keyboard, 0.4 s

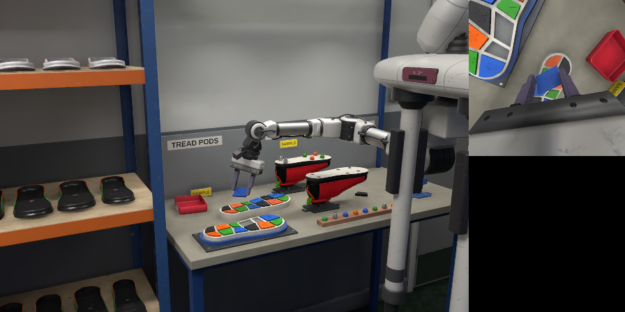R 17 487 1493, -25 97 -7, -90 -20 38, 46. Base. Camera 597, 0 23 97, 100 2 0

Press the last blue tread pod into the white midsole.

> d3 f7 s38 k14 q22 l9 x11
